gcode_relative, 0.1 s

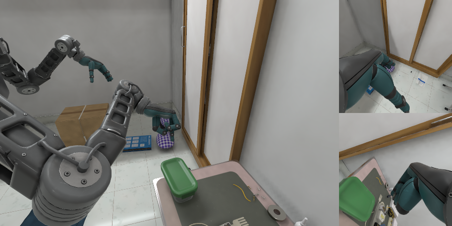R 503 -324 211, -6 -63 -77, 96 -25 14, 0, tips 21 44 81, 17 47 124, 6 43 75, -10 40 66. L 430 209 308, 6 -53 -85, -91 -37 17, 96, tips 15 12 123, 21 -106 124, 4 -106 125, -13 -107 122. Base. Camera 222 -721 572, 50 73 -47, 82 -57 -2

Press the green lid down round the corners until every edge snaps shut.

T1 G91 G1 X1.1 Y2.0 Z2.0
